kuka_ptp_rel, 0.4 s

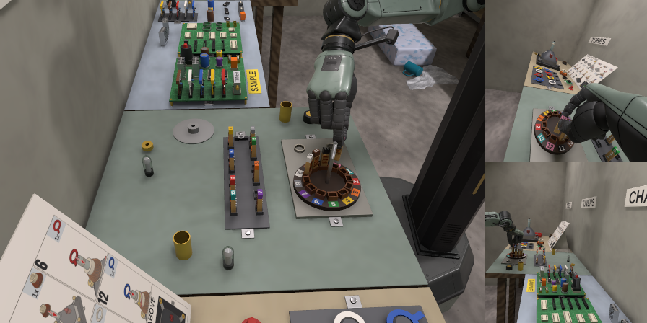R joints -30 -11 106 43 -65 -43, 333 333 101, -15 28 -95, 36 91 21, 0, tips 26 57 145, 27 80 150, 7 43 87, -13 42 77. Torso joints 769. Camera 454 967 572, 9 -74 -66, -99 -12 1

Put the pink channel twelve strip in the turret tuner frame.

PTP_REL {A1 0.09, A2 -0.01, A3 -1.01, A4 0.37, A5 0.68, A6 -0.84}
